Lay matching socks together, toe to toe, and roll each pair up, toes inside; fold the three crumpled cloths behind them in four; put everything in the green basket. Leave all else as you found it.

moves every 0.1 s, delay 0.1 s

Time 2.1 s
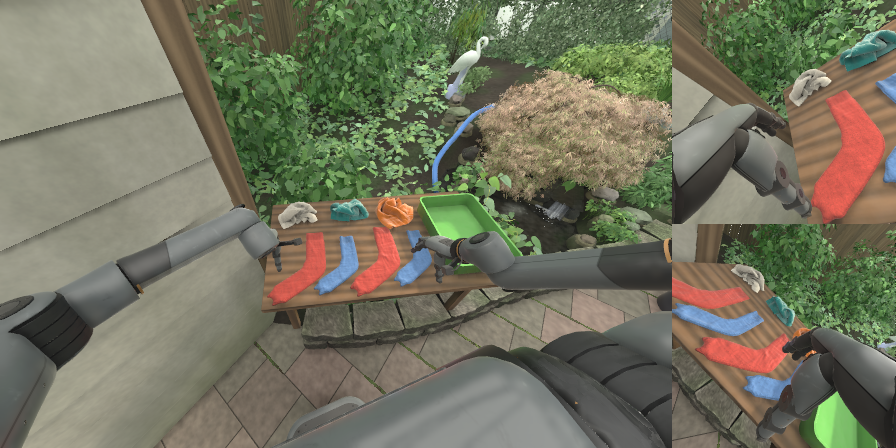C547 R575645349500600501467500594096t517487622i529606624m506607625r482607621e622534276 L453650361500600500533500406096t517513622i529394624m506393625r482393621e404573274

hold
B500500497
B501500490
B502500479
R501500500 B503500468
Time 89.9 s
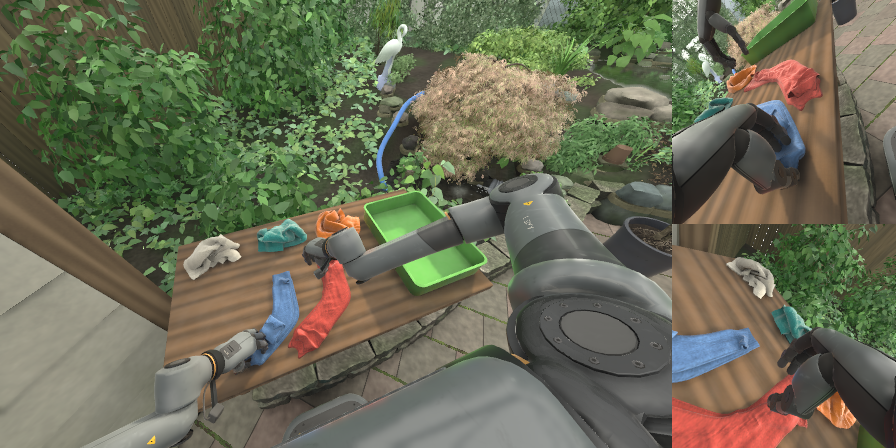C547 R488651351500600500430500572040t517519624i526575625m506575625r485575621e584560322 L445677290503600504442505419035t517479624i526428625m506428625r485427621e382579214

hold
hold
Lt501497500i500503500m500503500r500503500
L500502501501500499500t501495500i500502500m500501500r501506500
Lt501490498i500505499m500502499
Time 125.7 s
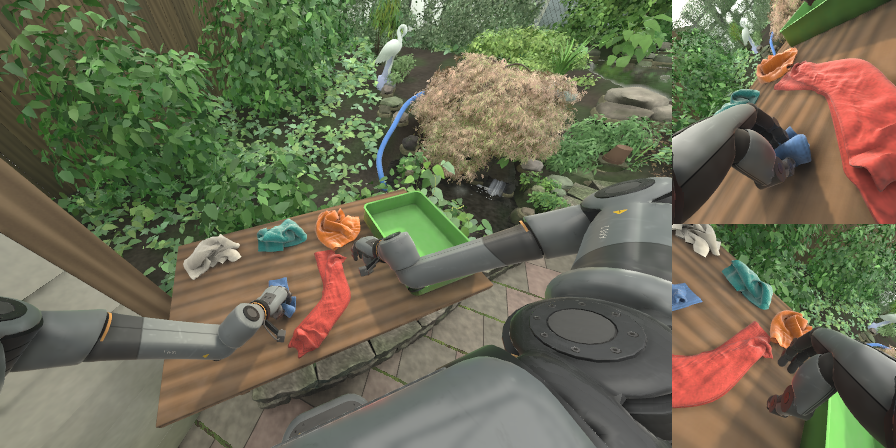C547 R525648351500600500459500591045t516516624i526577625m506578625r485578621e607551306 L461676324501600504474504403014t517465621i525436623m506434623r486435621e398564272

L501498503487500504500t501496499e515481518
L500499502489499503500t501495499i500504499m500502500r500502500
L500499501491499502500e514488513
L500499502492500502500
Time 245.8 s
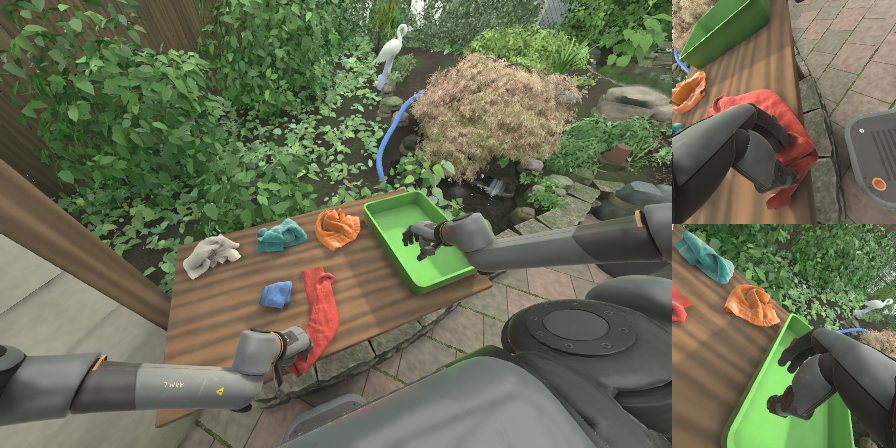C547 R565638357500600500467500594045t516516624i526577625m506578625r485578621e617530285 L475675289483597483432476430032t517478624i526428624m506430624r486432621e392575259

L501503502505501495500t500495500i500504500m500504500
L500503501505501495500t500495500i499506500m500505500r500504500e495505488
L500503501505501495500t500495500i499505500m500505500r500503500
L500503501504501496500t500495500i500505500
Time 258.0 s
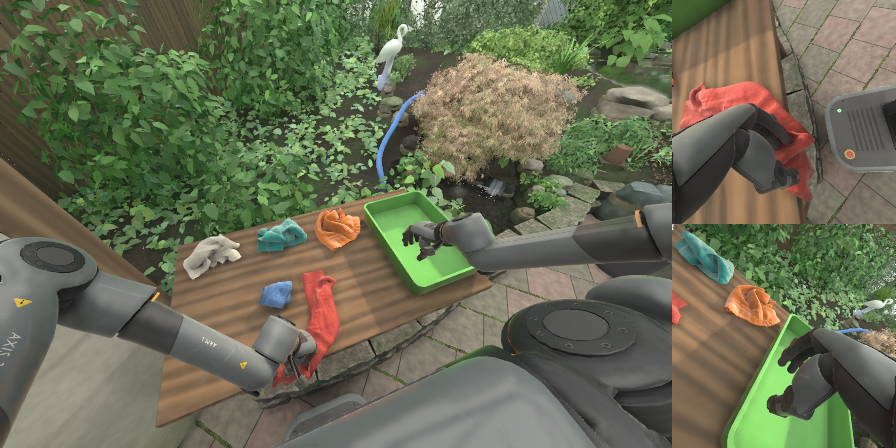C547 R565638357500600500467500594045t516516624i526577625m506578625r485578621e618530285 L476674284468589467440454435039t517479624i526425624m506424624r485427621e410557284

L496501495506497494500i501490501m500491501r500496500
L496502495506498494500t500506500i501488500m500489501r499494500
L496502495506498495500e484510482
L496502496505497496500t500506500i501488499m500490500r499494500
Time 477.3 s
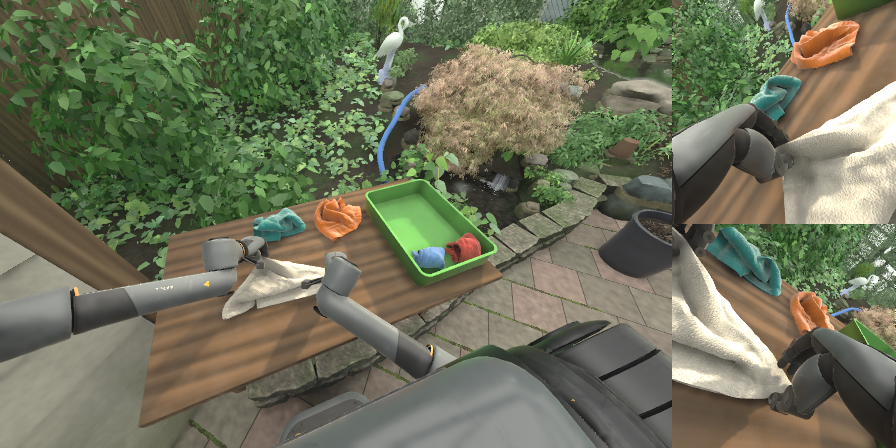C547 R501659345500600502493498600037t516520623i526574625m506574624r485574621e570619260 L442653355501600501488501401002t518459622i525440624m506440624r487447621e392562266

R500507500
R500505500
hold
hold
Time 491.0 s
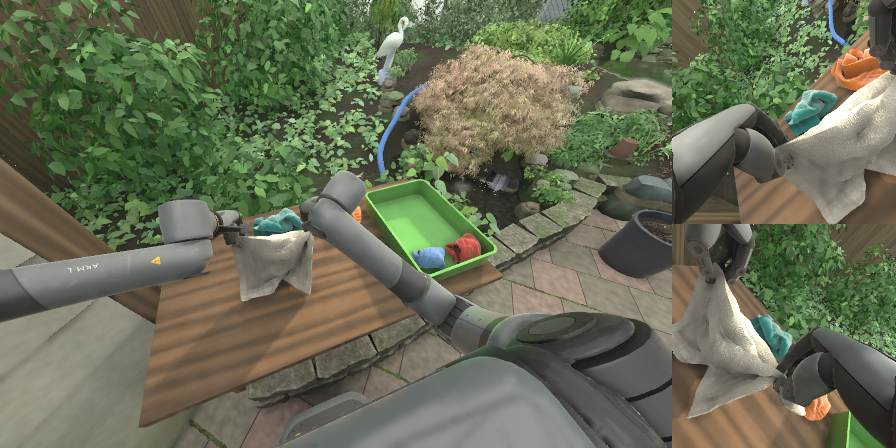C547 R488613357500600500440500580002t519541622i525561625m506558624r487554621e565610291 L438613345501600500518500402002t517459622i525441624m506440624r487447621e383539255

R498481505500495500500 L498481497500497500500
R498482503500496500500 L498482498500497500500
R498482503500496500500 L498482499
R497481503500496500500 L498481500500498501500
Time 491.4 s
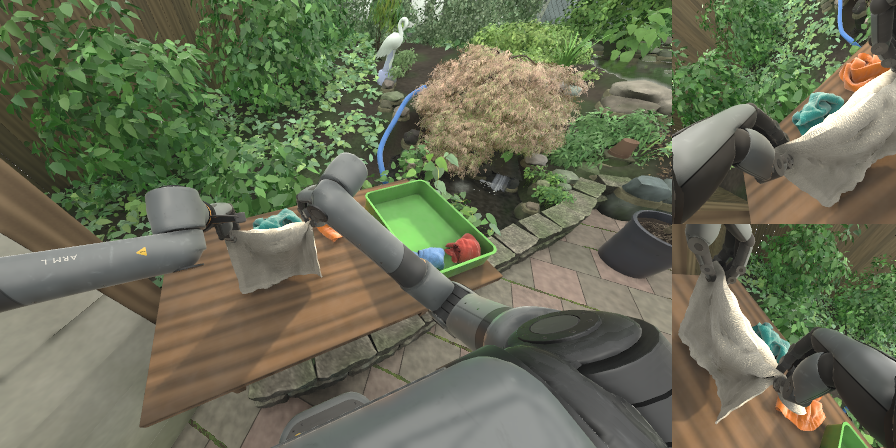C547 R487606359500600500435500576001t519541622i525561625m506558624r487554621e564607297 L437606344501600500523500403002t517459621i525441624m506440624r487447621e383535253

R498481503500497500500 L499481500
R499481502500497500500 L499481499500498500500
R499481501500497500500 L499481499
R499482502500497500500 L499482499499499500500
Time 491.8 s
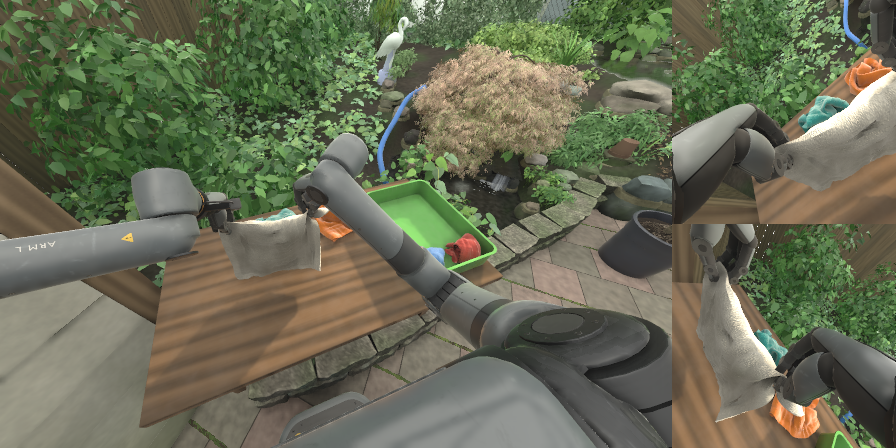C547 R486598360500600500431500572001t519542622i525561625m506557624r487554621e561604302 L436598344500600500525500403002t517459621i525441624m506440625r487447621e382532252

R498483502500497500500 L499483500499499500500
R499485502500497500500 L499485500500499500500
R499487501 L499487500500499500500m500508497
R499490501500499500500 L500490499500499500500
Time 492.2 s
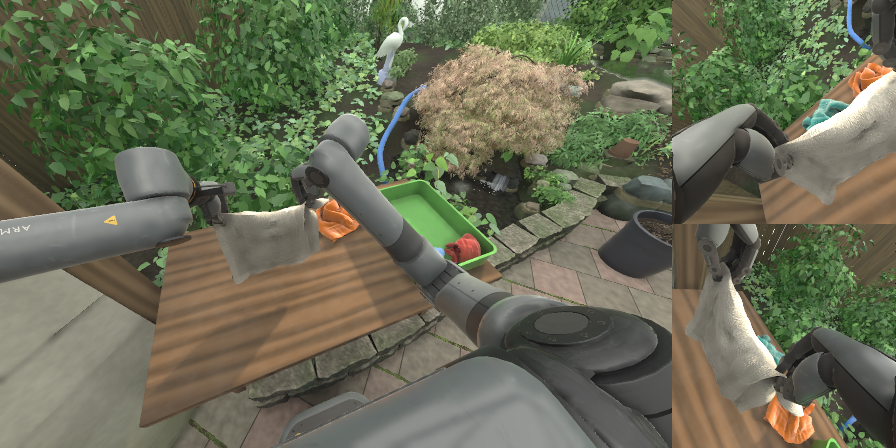C547 R486591361500600500427500569001t519542622i525561625m506557624r487554621e559601306 L436591343501600500527499404002t517459621i525441624m506440625r487447621e383529251

R500494500500499500500 L500494499
Li499516495
hold
Li499516494
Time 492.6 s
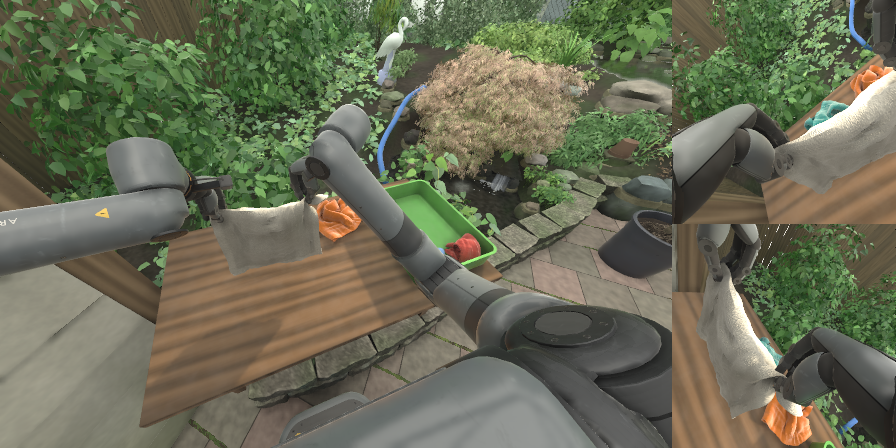C547 R486588361500600500427500568001t519542622i525561625m506557624r487554621e558600308 L436588343501600500528499404002t517459622i525441624m506440625r487447621e383528250

Lt503480491i499516494r500501500
Lt503479491m500508497
hold
R500500500
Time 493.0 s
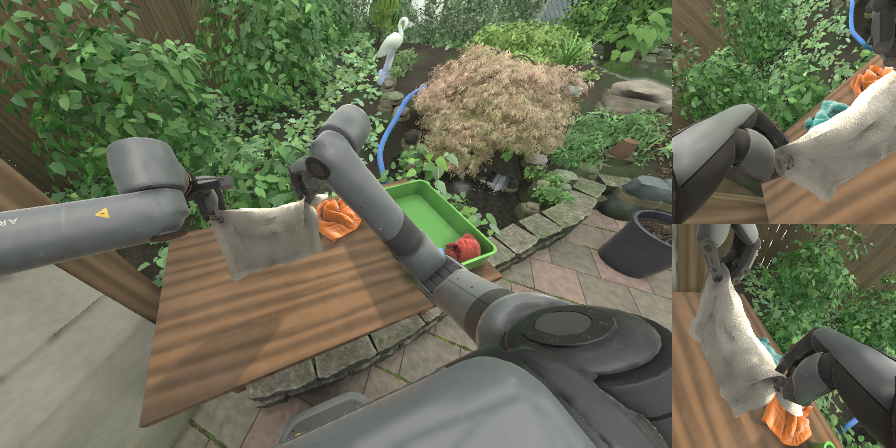C547 R486588361500600500427500568001t519542622i525561625m506557624r487554621e558600308 L436588343501600500528499404002t517459622i525442625m506440625r487447621e383528250

Lm500509496
hold
hold
hold
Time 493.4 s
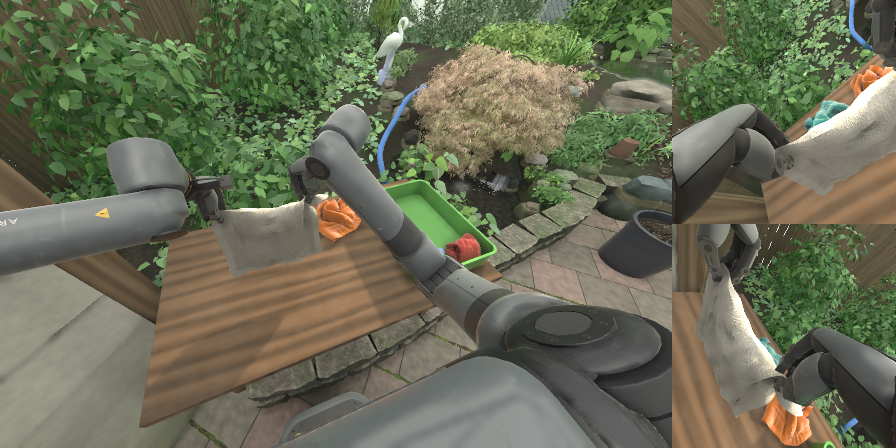C547 R486588361500600500427500568001t519542622i525561625m506557624r487554621e558600308 L436588343501600500528499404002t517459622i525442625m506441625r487448621e383528250

hold
hold
hold
hold
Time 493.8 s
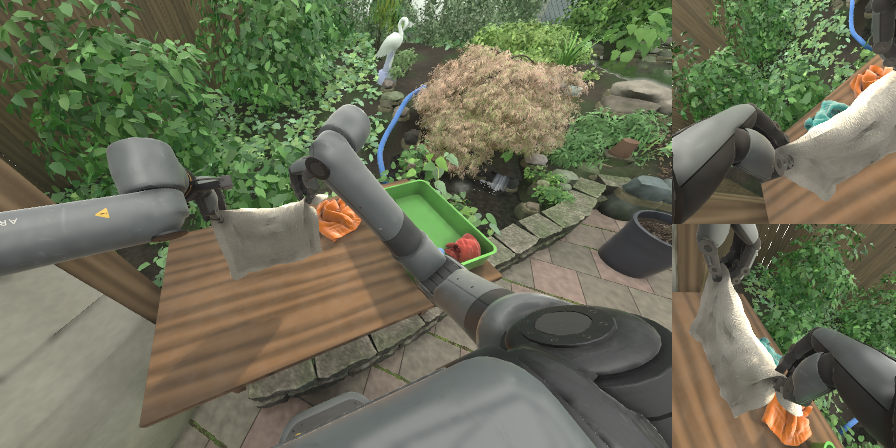C547 R486588361500600500427500568001t519542622i525561625m506557624r487554621e558600308 L436588343501600500528499404002t517459622i525442625m506441625r487448621e383528250

hold
hold
hold
hold
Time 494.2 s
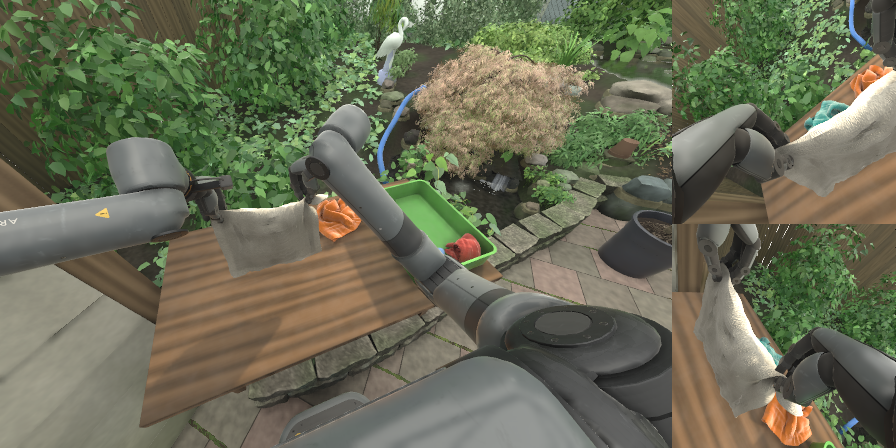C547 R486588361500600500427500568001t519542622i525561625m506557624r487554621e558600308 L436588343501600500528499404002t517459622i525442625m506441625r487448621e383528250

hold
hold
hold
hold
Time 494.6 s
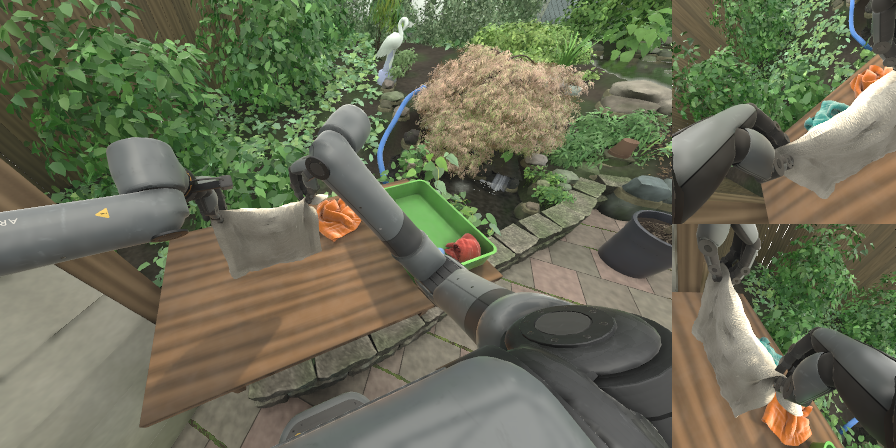C547 R486588361500600500427500568001t519542622i525561625m506557624r487554621e558600308 L436588343501600500528499404002t517459622i525442625m506441625r487448621e383528250

hold
R499501503 L499501504
R498503507 L497503507e503499504
R496505511 L496505510
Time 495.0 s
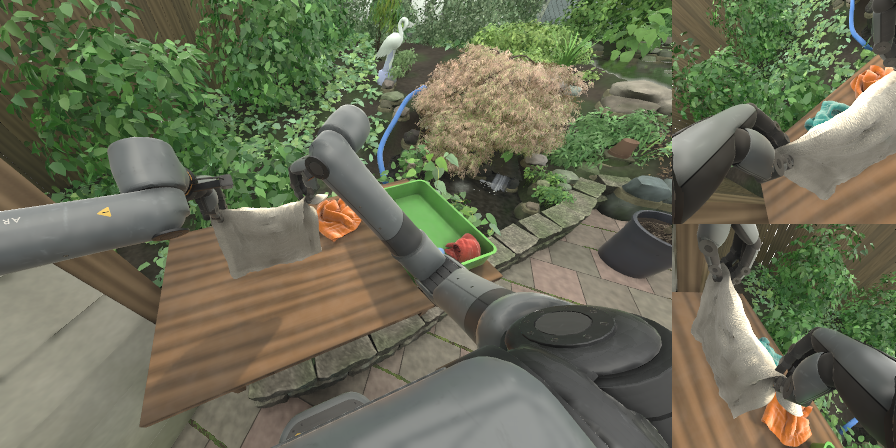C547 R485588362500600500427500568001t519542622i525561625m506557624r487554621e558599308 L435588344501600500528499404002t517459622i525442625m506441625r487448621e383528251

R495506512 L496505513
R495507513 L495506514
R495507514 L495507514
R495507514 L496508514
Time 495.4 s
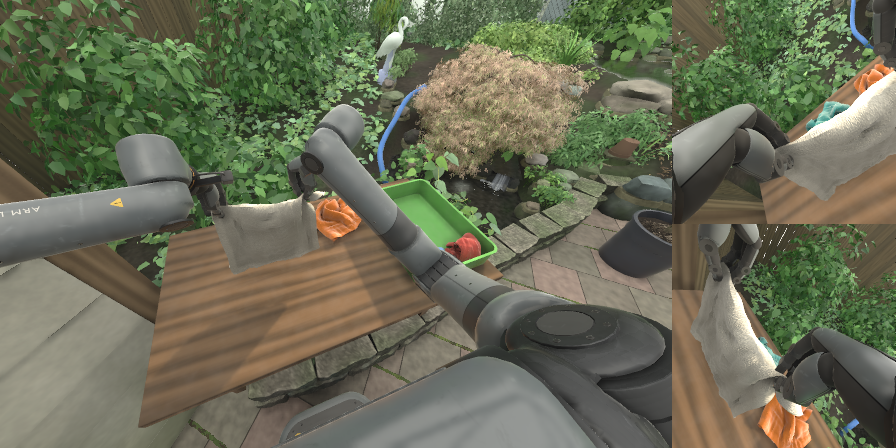C547 R483590367500600499427501568001t519542622i525561625m506557624r487554621e557598309 L433590350501600499528499404002t517459622i525442625m506441625r487448621e384528254

R496508513 L496508513
R496508512 L496508512
R497508511 L496508510
R497508509 L497508508
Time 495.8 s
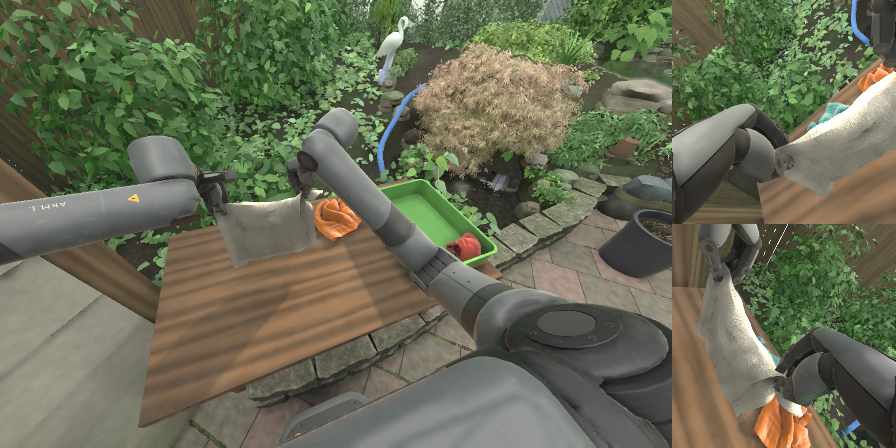C547 R481594373500600499427501568001t519542622i525561625m506557624r487554621e556597310 L432594355500600499528499404002t517459622i525442625m506441625r487448621e385530257

R497508507 L497508507
R498509507 L497509507
R498510507 L498510507
R498510506 L498510506
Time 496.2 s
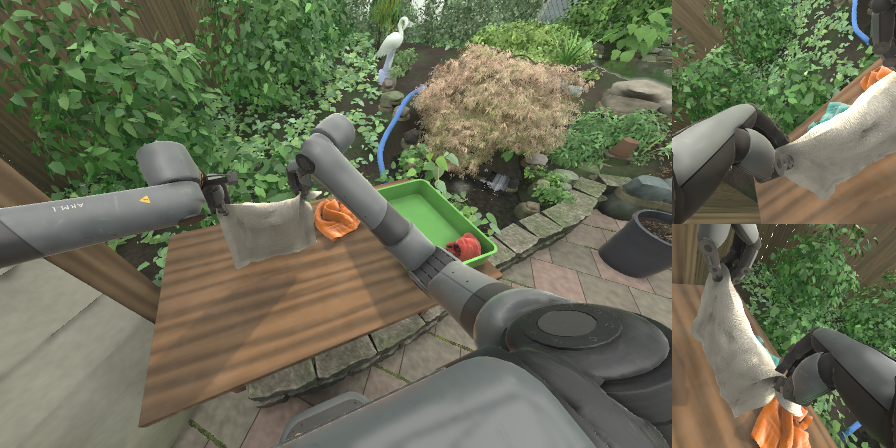C547 R480598376500600500427500568001t519542622i525561625m506557624r487554621e555597311 L430598359500600499528499404002t517459622i525442625m506441625r487448621e386532260

R498510505 L498510505e502502504
R499510503 L498510503
R500510501 L500509502
R501510498 L501510498
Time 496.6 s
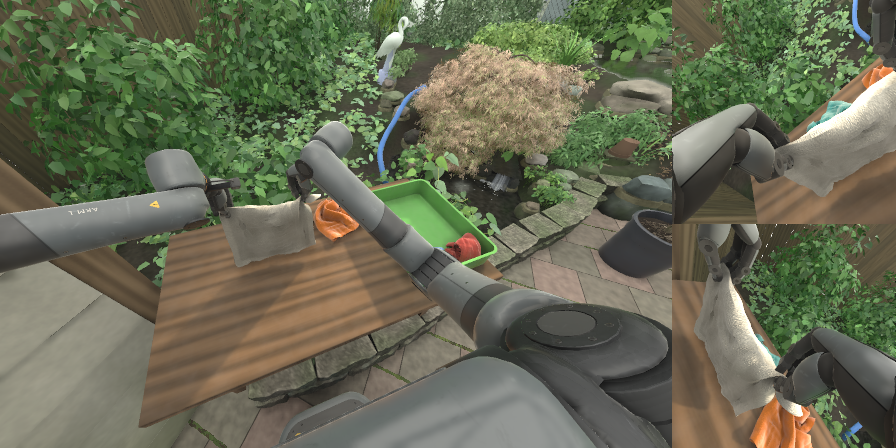C547 R479602378500600500427500568001t519542622i525561625m506557624r487554621e555597310 L430603361500600499528499404002t517459622i525442625m506441625r487448621e387534262

R502510495 L502510495
R503510491 L503510491
R504510488 L504510488
R505510486 L504510486
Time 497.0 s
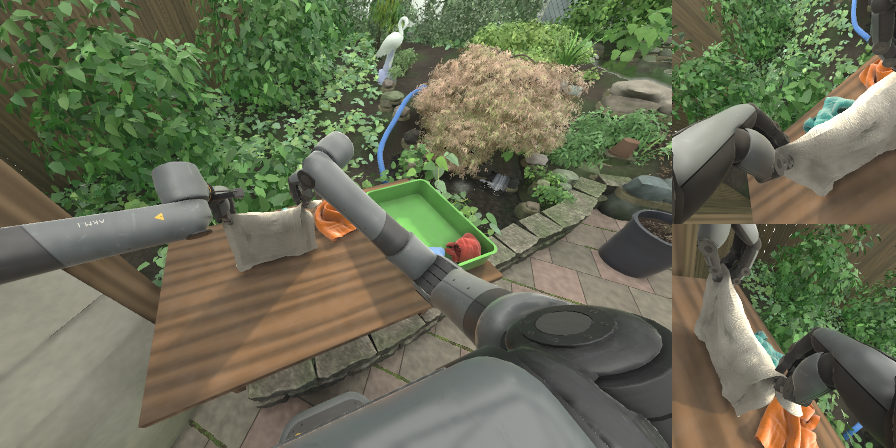C547 R480607376500600500427500568001t519542622i525561625m506557624r487554621e557600307 L431607358500600500528499404002t517459622i525442625m506441625r487448621e387536261

R505510486 L505510486
R505510486 L505510486
R505510487 L505511486
R505510486 L505511486
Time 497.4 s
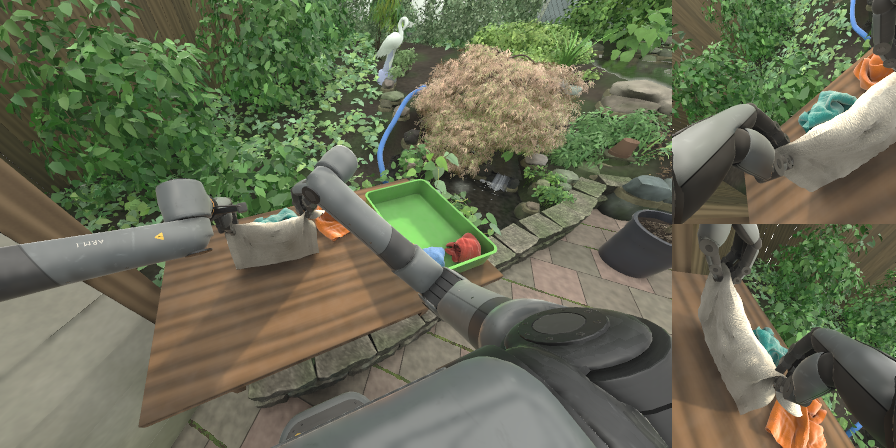C547 R482612370500600500427500568001t519542622i525561625m506557624r487554621e560604302 L433612352501600500528500404002t517459622i525442625m506441625r487448621e385539259

R505510485 L505510485e497500495
R505511484 L506511484
R506511484 L506511485
R506511484 L505512485
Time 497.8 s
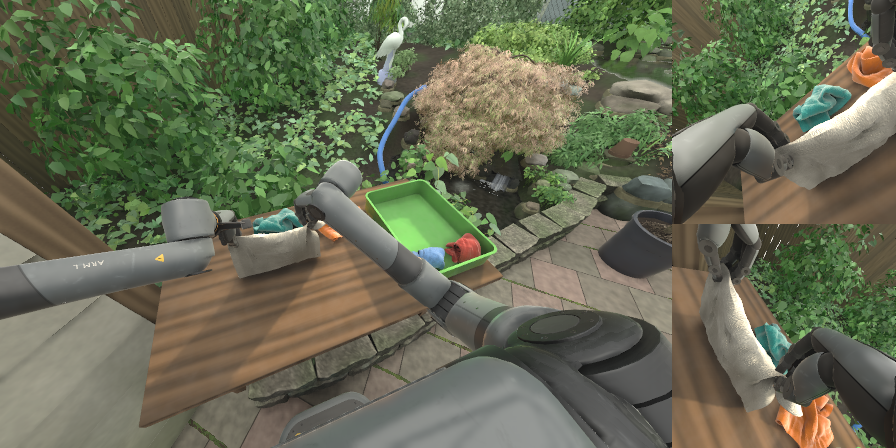C547 R485617363500600500427500568001t519542622i525561625m506557624r487554621e564607297 L435617346501600500528500404002t517459622i525442625m506441625r487448621e384540257

R505511485 L505510485
R505511485 L505511485
R505511485 L505511485
R505511486 L505511485
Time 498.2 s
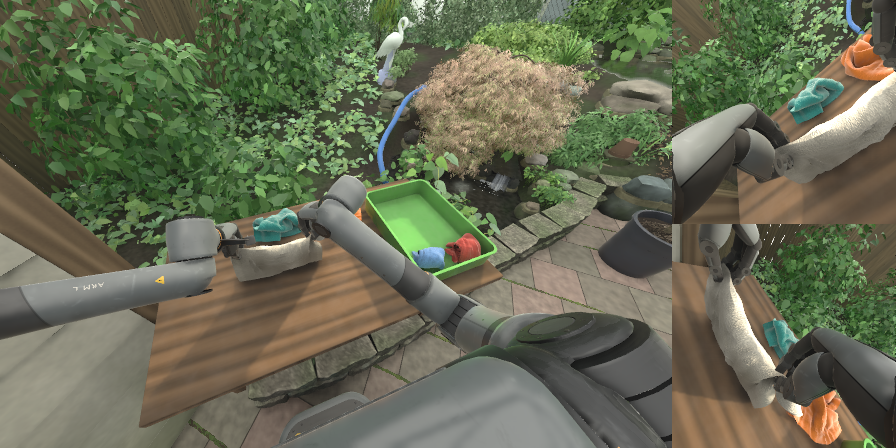C547 R487621356500600500427500568001t519542622i525561625m506557624r487554621e568610290 L437621339501600500528500404002t517459622i525442625m506441625r487448621e383543254

R505511486 L505511486
R505511486 L505512486
R505511486 L506512486
R505512486 L505511486
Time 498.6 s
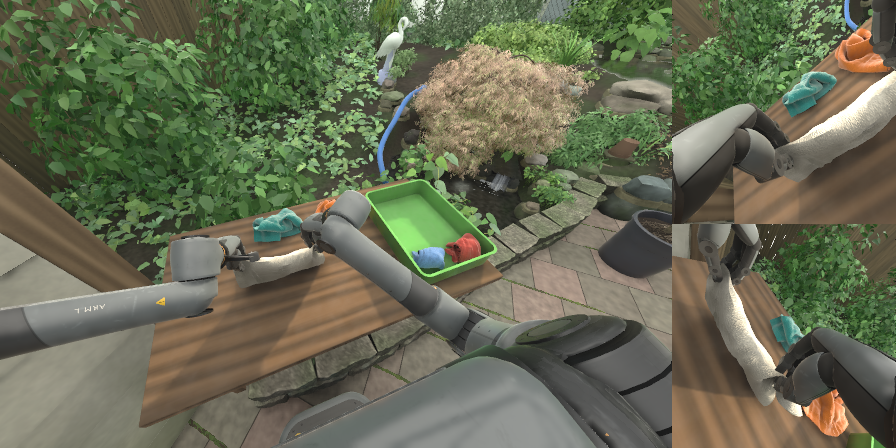C547 R489626350500600500427500568001t519542622i525561625m506557624r487554621e571612284 L439626333501600500528499404002t517459622i525442625m506441625r487448621e382546252

R505512486 L505511486e499505497
R505511486 L505511486e500504499
R505511486 L505512486
R505511486 L505512486
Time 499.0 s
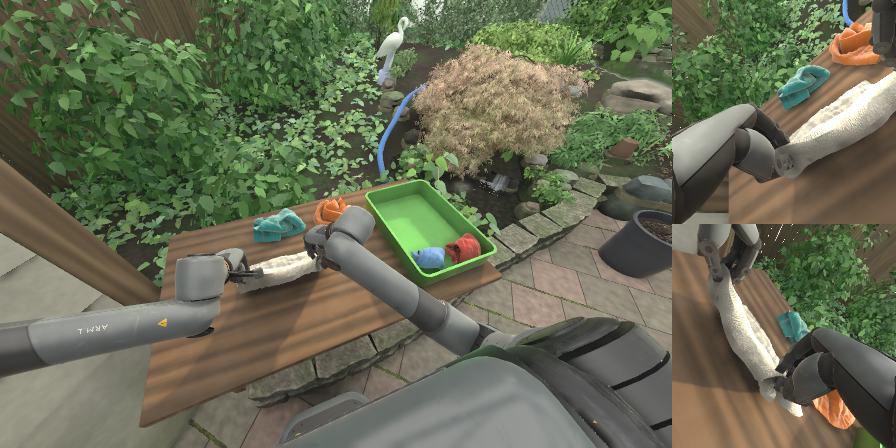C547 R491632344500600500427500568001t519542622i525561625m506557624r487554621e575614278 L442632327501600500528499404002t517459622i525442625m506441625r487448621e381549251

R505512486 L505512486
R505512485 L506512485
R506513484 L506513485
R506513485e507503482 L505513485
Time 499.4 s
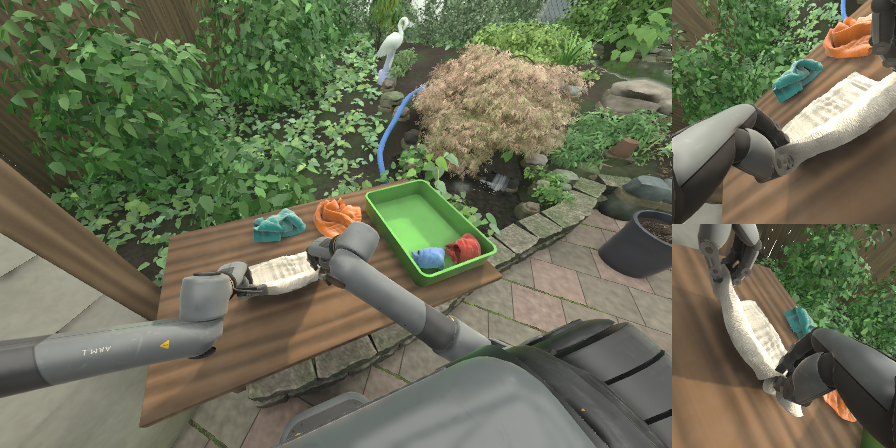C547 R493637338500600500427500568001t519542622i525561625m506557624r487554621e579615271 L444637320501600500528499404002t517459622i525442625m506441625r487448621e381553250

R505512485 L505513485
R504511486 L505511486e500507498
R504511488 L504510488e501505500
R504509490 L503509490
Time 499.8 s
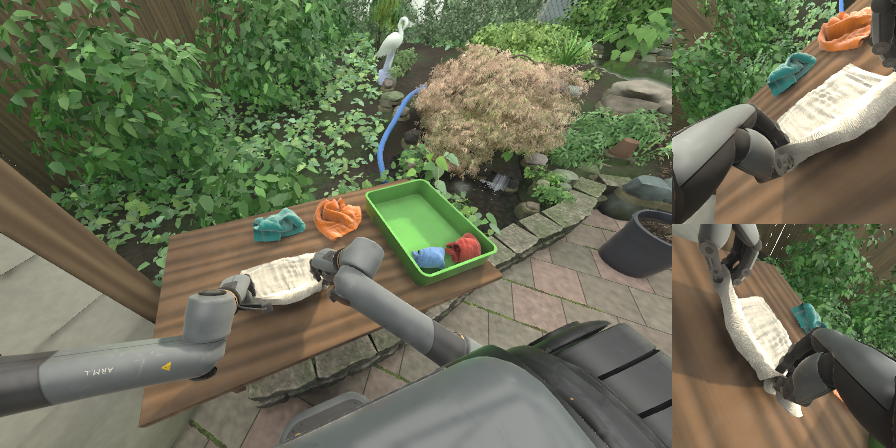C547 R496642332500600500427500568001t519542622i525561625m506557624r487554621e582615263 L446642314501600500528499404002t517459622i525442625m506441625r487448621e381556248

R503506492 L503507492
R502504495 L502504495
hold
R500500500
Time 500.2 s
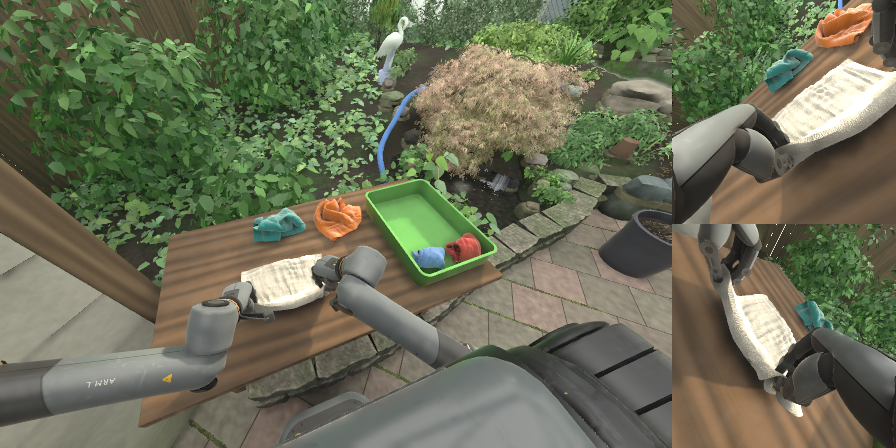C547 R497644329500600500427500568001t519542622i525561625m506557624r487554621e584614259 L447644311501600500528499404002t517459622i525442625m506441625r487448621e381558248

hold
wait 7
R499500503500499500500 L499500503
R497500506500497500500 L497500506499500500500
R496501509500496500500 L496501509498500500500
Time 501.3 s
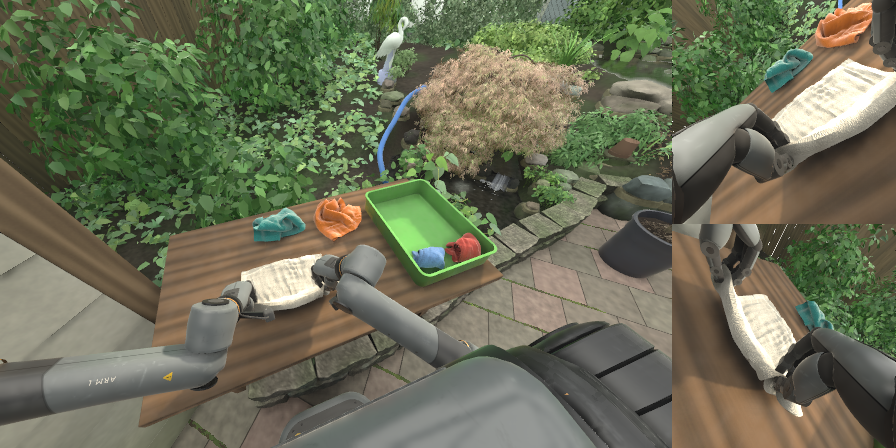C547 R496644330500600500426500567001t519542622i525561625m506557624r487554621e583614260 L447644312501600499528499404002t517459622i525442625m506441625r487448621e381558248

R495501510500495500500 L496501511497500499500
R495501511500494500500 L495501512497500499500
R494501512500494501500 L494500513498500499500
R494501512500494501500 L495500512498500499500
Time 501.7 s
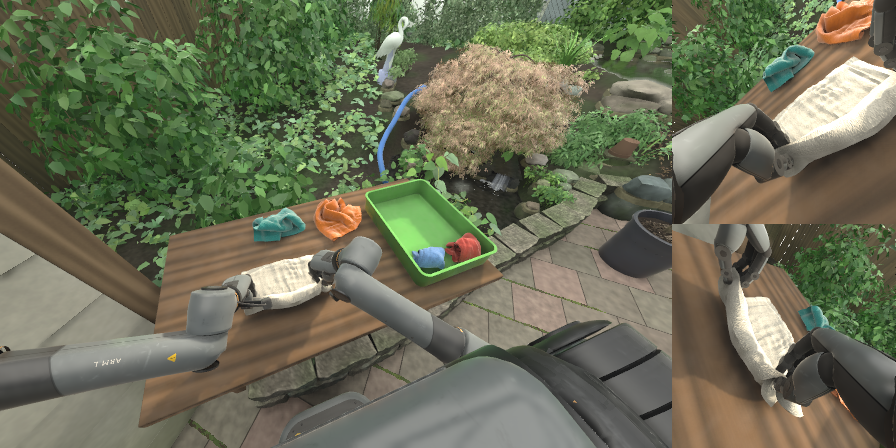C547 R494645334500600500421500561000t519542622i525561625m506557624r487554621e583614266 L445645317502600495528495404002t517460622i525442625m506441625r487448621e381557250

R494501512500494500500 L495501512
R495501511500494500500 L495501512498500500500e502495507
R495501511500494500500 L495501512e503495508
R495502511500494500500 L495502512499500499500
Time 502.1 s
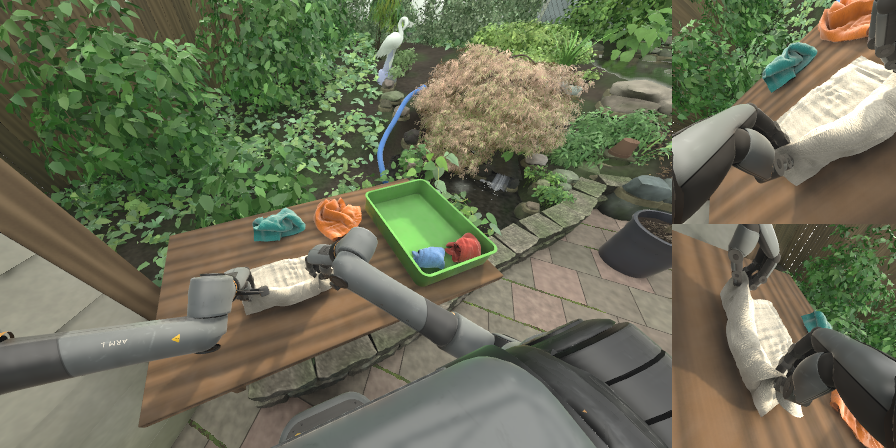C547 R492645339500600500415500553000t519542622i525561625m506557623r487554621e581613273 L443645322502600492528492404002t517460622i525442625m506441625r487448621e382555252

R495504512500494500500 L494503511499500499500
R495504511500494500500 L494504511
R495504511501495500500 L495504511499500500500
R496504511501495501500 L495504511
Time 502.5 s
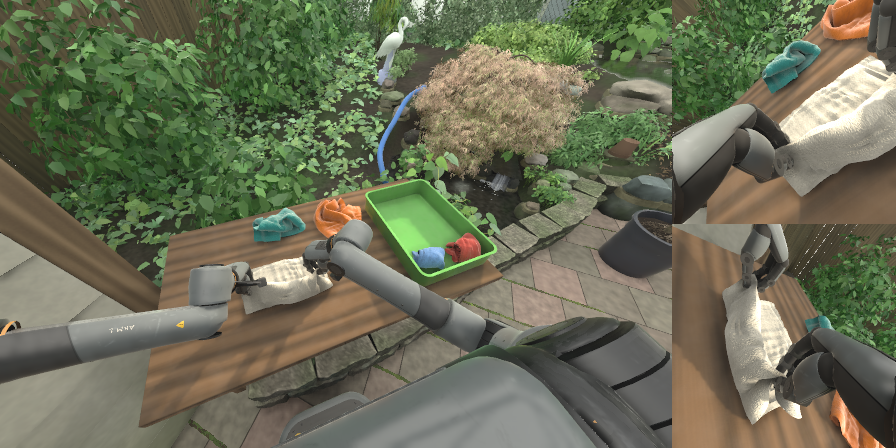C547 R489647344501600500411501545000t519542622i525561625m506557623r487554621e580612279 L440647327503600491528490404002t517460622i524442625m506441625r487448621e383555254

R496504510500495501500 L496504510
R496504509500495500500 L496505509
R495505509500495500500 L496505508
R496506508500495500500 L496506508
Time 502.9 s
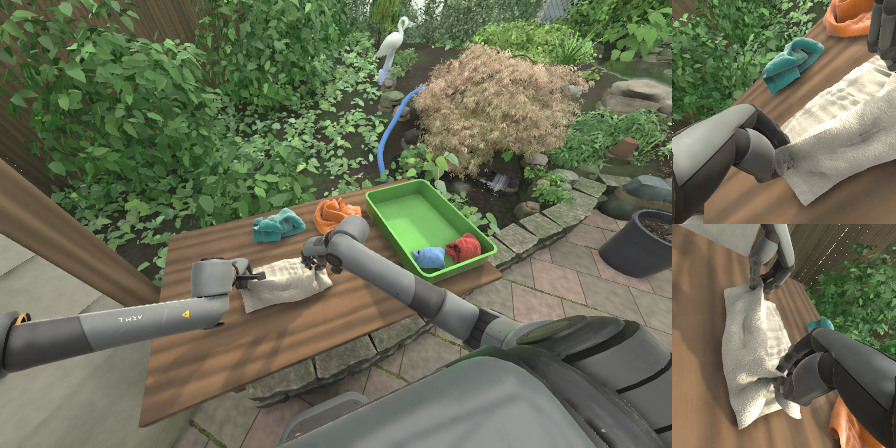C547 R487649349500600500408500539000t519542621i525561625m506557623r487554621e578610284 L438649331503599490528490404002t517460622i524442625m506441625r487448621e384556256

R496506507500496500500 L496506508501500500500
R497506507500496500500 L496506507
R497506507500496500500 L497506506502500501500
R497506507500496500500 L497507506
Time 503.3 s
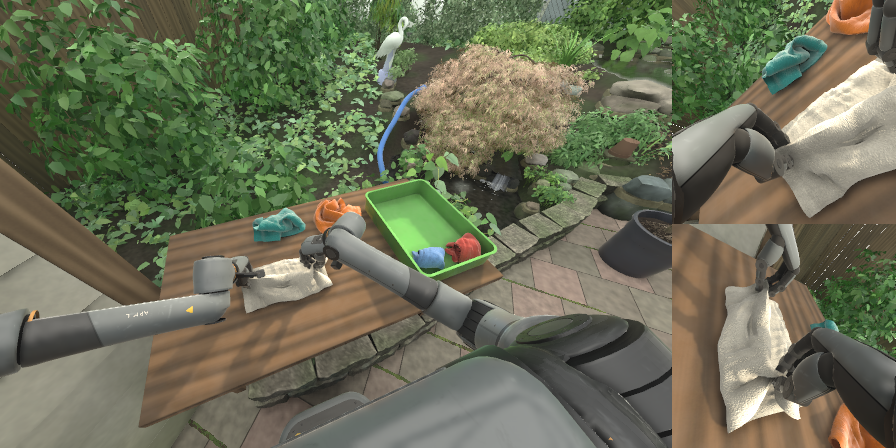C547 R486652352500600500405500532000t519542621i525561625m506557623r487554621e576609288 L437652335503600491528491404002t517460622i524442625m506441625r487448621e385558258

R496506506500497501500 L497507506502500500500
R497507506500497500500 L497507506502500500500e502504502
R497507506500497500500 L498507505502500501500e503503504
R498507505501498500500 L498506504503500501500
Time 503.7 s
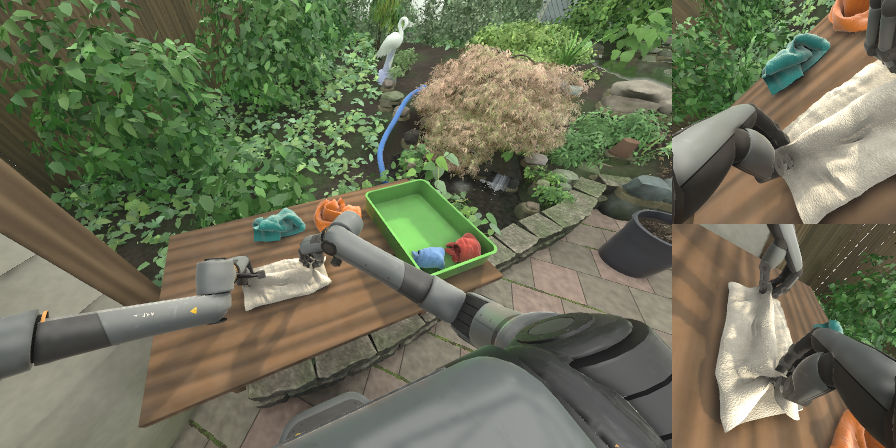C547 R484654355500600500404500528000t520542621i525561625m506556623r487554621e574608291 L435655337502600494528493404002t517460622i525442625m506441625r487448621e386560258

R499506504501498500500 L498506503
R499503503
hold
hold
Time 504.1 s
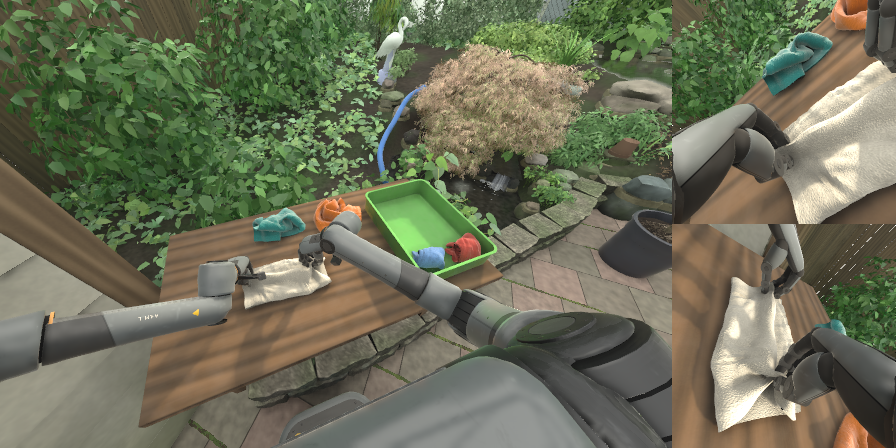C547 R484657357500600500403500525000t520542621i525561625m506556623r487554621e573608292 L435657339502600496528496404002t517460622i525442625m506441625r487448621e387562259

hold
R500502500500500501500 L500503500501500501500
R500505500 L500505500502500501500
R500507501500501501500 L500507501503500501500
R500507501500501502500 L500508501503500501500
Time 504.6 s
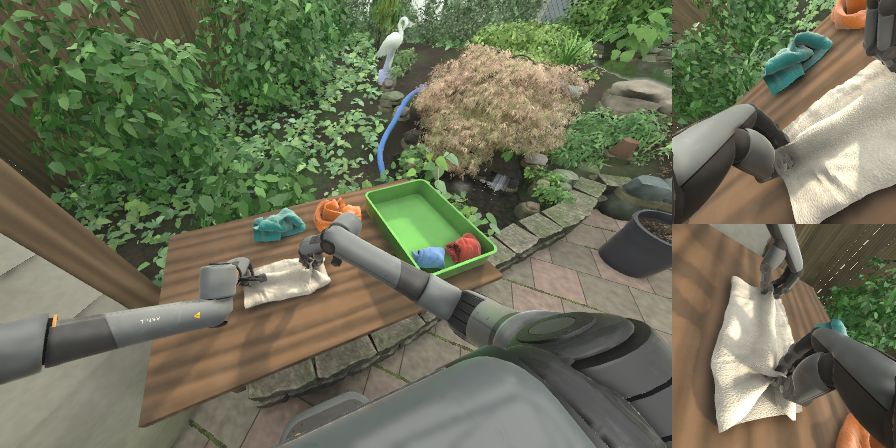C547 R484658357499600500403499526000t520542621i525561625m506556623r487554621e573608292 L435658339501600498528498404002t517459622i525442625m506441625r487448621e387563259

R500506501500501502500 L500508500502500500500
R500505501t500517493i499485495 L500505501502500500500
R500504500t500514494i499486496m500497499 L499503502t502485494i499513495m500507497r500499500
R499504500500501500500t500513495i499487496 L498503502t501497499i500505498m500503499r500495500
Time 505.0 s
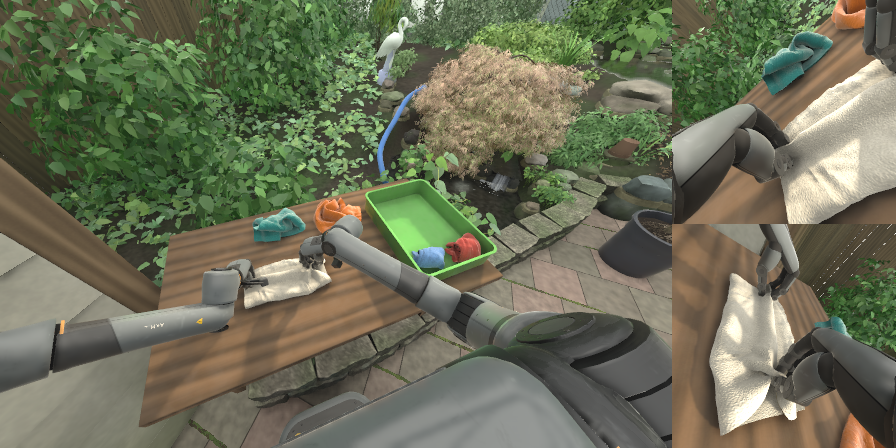C547 R483660357497600501404497527000t519542622i525561625m506556623r487554621e572609292 L435660340500600502528502404002t517459622i525442625m506441625r487448621e388566258

R499504501t499508497i499490497m500499500r500501500 L498503503t500505501i500500499m500500499r499493500
R500504501500501499500t498499500i500496499m500502501r500505500 L498503504t500507502i500498500m500499500r499493500
Rt498491502i500501500m500505501r499508500 L498502504499500500500t500509502i500496500m500497500r499494500
Rr499506500 L498503503t500509502m500497500
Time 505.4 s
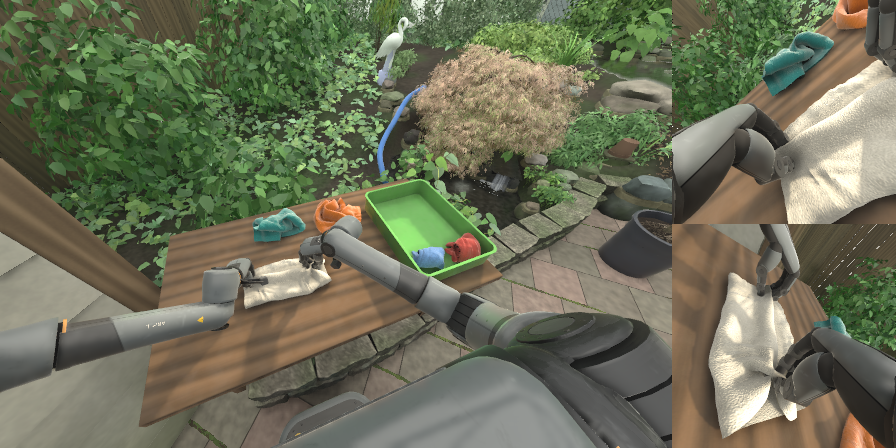C547 R483660358497600501404497528002t519540622i525560625m506557624r487556621e572609291 L434661341500600502528502404007t517464623i525440625m506440625r486441621e388566259

R500504501499501499500t498488502i500505500m500507501r499507500 L498503503t500511501i500496500m500495500r500496500
Rt498491501i500503500m500502500r500502500 L498503503t500509501i500499500m500499500r500499500
Rt498487500i501508500m500505500r500505500 Lt500511500i500497500m500497500r500496500
Rt499491500i501506501m500501500r500501500 L499503502i500498500m500499500r500498500
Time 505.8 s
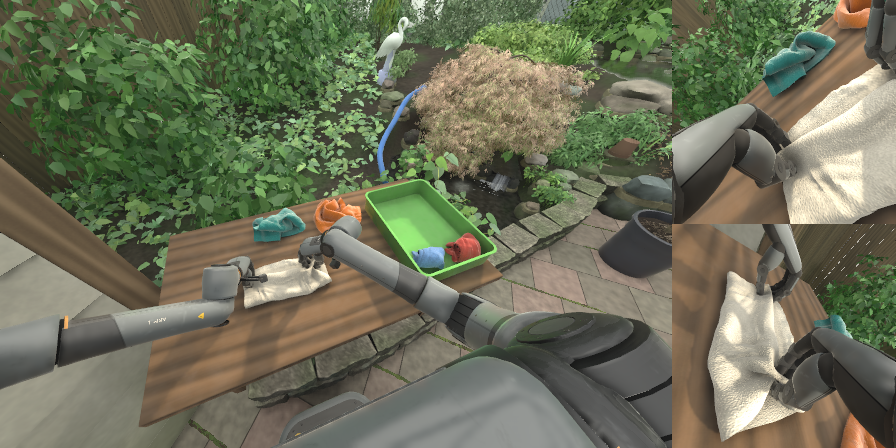C547 R483660358498600500404497529014t517531624i525561624m506563625r486563621e572609291 L434660342500600501528501404017t517470624i525436625m506436625r486437621e388566260

R500502500500500499500t499488500i501511501m500505500r499506500 L499504503499500500500t499512500i500496500m500496500r500495500
Rm500503500r500503500 L499503503
Rt500490499i501513500m500506500r499506500 L499503502t499511501i500496500m500496500r500495500
Rt500494499m500503500r500503500 L499503502t500509501i500496500m500496500
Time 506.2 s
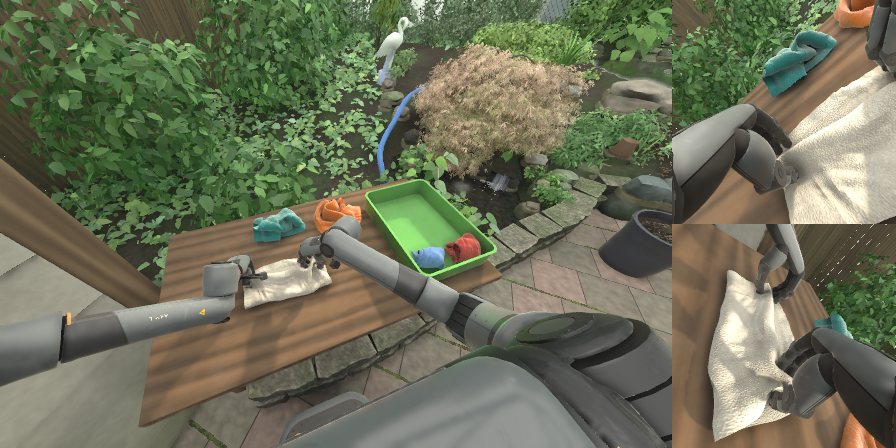C547 R483660358498600501404498529032t516520624i525568624m506568625r486568621e571609291 L433661343500600500528500404028t517477623i525433625m506433625r486432621e389566260

R500502500500500499500t501498500i501512500m500505500r500505500 L499503502t500510501i500496500m500496500r500496500
Rt501501501i501511500m500505500r500505500 L498503502t500509500i500497500m500497500
Ri501510500m500505500r500505500 L498503502t500509500i500496500m500496500r500497500
Rt500499500i501509500m500505500r500505500 L499503501499499499500r500497500
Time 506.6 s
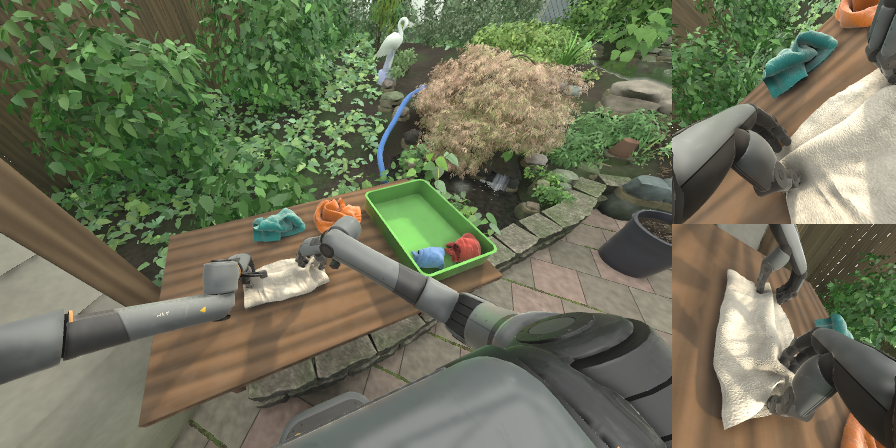C547 R483661358499600501404499529043t517517623i526579624m506574625r485574621e571609291 L433661345500600500528500404039t517483623i526428625m506428625r485428621e389566261

Rm500504500r500504500 L499503501t500507500i500496500m500496500r500496500
R500501500499500499500t500496500i501505501m500504500r500504500 L499503501500500500500t500507500i500496500m500496500r500496500
Rt500495500i500505501m500504500r500504500 L499503501i500496500r500496500
Rt500494500 Lt500506500i500496500m500496500r500496500
